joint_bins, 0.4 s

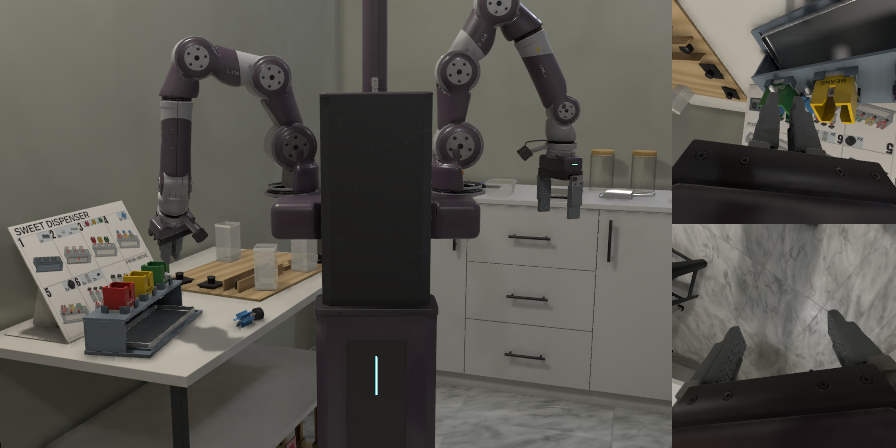R joints 92 -2 19 136 0 27 -25, 52 -417 299, 0 0 -100, 92 40 0, 94. L joints 109 18 45 113 -92 -34 30, 90 483 187, 51 22 -83, -66 72 -22, 15. Torso joints 785. Base. Camera -1650 35 592, 98 3 -19, 3 -100 -1

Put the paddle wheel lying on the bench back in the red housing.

128 130 121 131 128 130 128 255 98 95 155 138 196 160 140 41 125 128 128 128
